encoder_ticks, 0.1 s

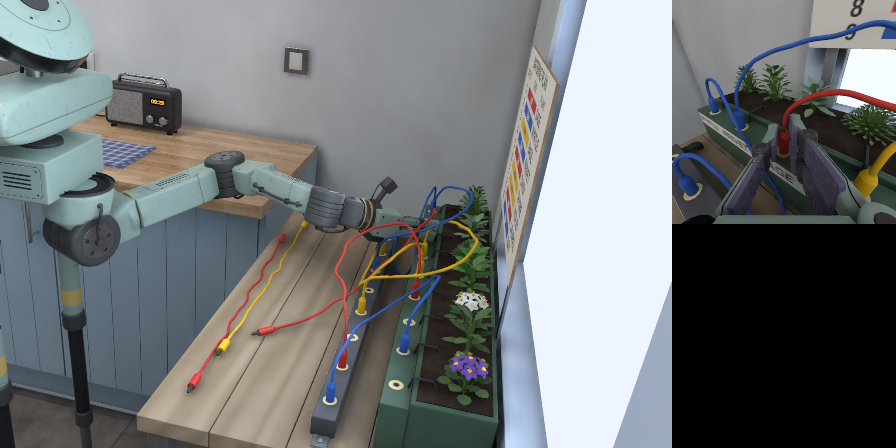R joints -62 98 80 107 -27 -81 100, 896 184 114, 83 51 -25, 52 -85 0, 12. Torso joints 572. Base. Camera 849 -1046 628, -11 91 -40, 98 16 10
1347,3163,2959,3268,1743,1130,3181,12,572,0,0,2048

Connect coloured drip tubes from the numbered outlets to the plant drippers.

1350,3165,2958,3264,1731,1123,3186,26,572,0,0,2048
